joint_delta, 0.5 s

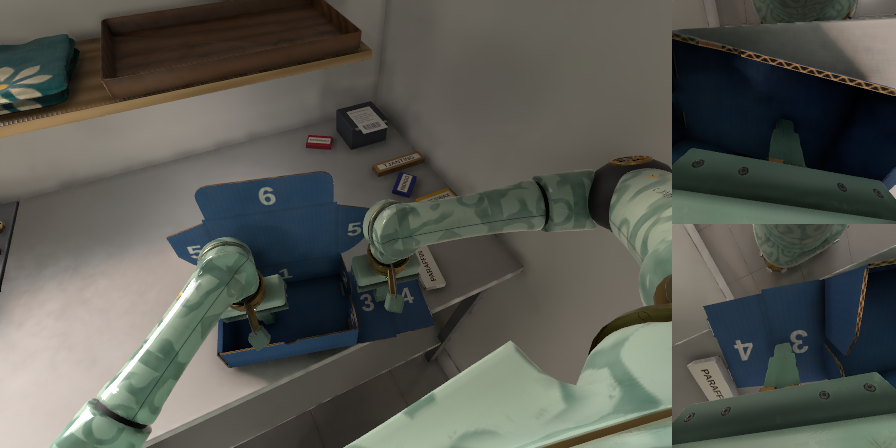R joints 52 56 -82 115 81 -88 102, 356 -251 30, -1 1 -100, 24 97 0, 0. L joints 38 0 -56 79 65 -110 73, 421 -40 16, 2 -14 -99, 30 95 -13, 0. Torso joints 332. Base. Camera 136 -36 622, 55 -29 -78, -47 -88 0

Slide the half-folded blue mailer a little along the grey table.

R476483499462466532517501 L498499496482486526482501 B500500500
